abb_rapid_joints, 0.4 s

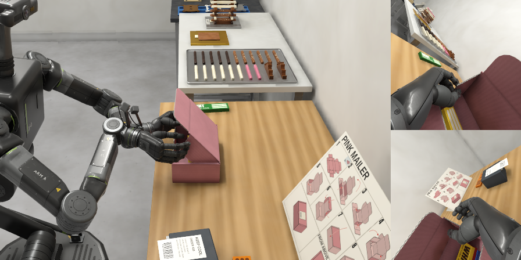R joints 63 27 -68 116 -22 -100 164, 591 -111 162, 94 31 -12, 30 -95 -6, 34, tips 15 22 125, 22 72 126, 3 70 125, -13 71 122, -28 71 109. L joints 55 22 -72 101 -42 -92 173, 615 103 104, 97 -25 3, -25 -97 -5, 0, tips 20 -47 120, 24 -60 123, 3 -60 120, -12 -75 121, -28 -77 109. Torso joints 197. Base. Camera 592 -1201 896, 3 84 -54, 100 -3 0
T_ROB_R: MoveAbsJ [63.0,27.2,-68.3,116.3,-21.8,-100.0,163.7], vmax, fine, tool0;
T_ROB_R: g_MoveTo 34.3;
T_ROB_R: Set_thumb [15.0,21.5,124.5];
T_ROB_R: Set_index [21.8,71.8,126.0];
T_ROB_R: Set_middle [3.4,69.8,125.5];
T_ROB_R: Set_ring [-12.9,70.5,121.7];
T_ROB_R: Set_little [-28.4,71.5,109.5];
T_ROB_L: MoveAbsJ [54.9,22.4,-71.7,100.9,-42.1,-91.9,172.9], vmax, fine, tool0;
T_ROB_L: g_MoveTo 0.0;
T_ROB_L: Set_thumb [19.8,-47.5,119.7];
T_ROB_L: Set_index [23.5,-60.4,122.5];
T_ROB_L: Set_middle [2.9,-59.9,120.4];
T_ROB_L: Set_ring [-12.4,-75.3,121.5];
T_ROB_L: Set_little [-28.0,-76.9,109.4];
Set_torso [197.3];
Set_base [0.0,0.0,0.0];

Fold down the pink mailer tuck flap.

T_ROB_R: MoveAbsJ [58.4,31.8,-58.5,127.0,-14.9,-98.0,146.4], vmax, fine, tool0;
T_ROB_R: g_MoveTo 60.0;
T_ROB_R: Set_thumb [14.9,9.1,124.5];
T_ROB_R: Set_index [21.0,84.3,126.0];
T_ROB_R: Set_middle [4.4,84.0,125.5];
T_ROB_R: Set_ring [-12.8,84.7,121.5];
T_ROB_R: Set_little [-27.4,86.6,109.6];
T_ROB_L: MoveAbsJ [54.6,22.3,-71.7,100.5,-41.4,-91.5,172.9], vmax, fine, tool0;
T_ROB_L: Set_thumb [23.7,-75.5,100.2];
T_ROB_L: Set_index [21.1,-45.6,116.5];
T_ROB_L: Set_middle [4.8,-46.8,113.9];
T_ROB_L: Set_ring [-12.4,-75.1,121.5];
T_ROB_L: Set_little [-27.9,-76.8,109.4];
Set_torso [198.3];
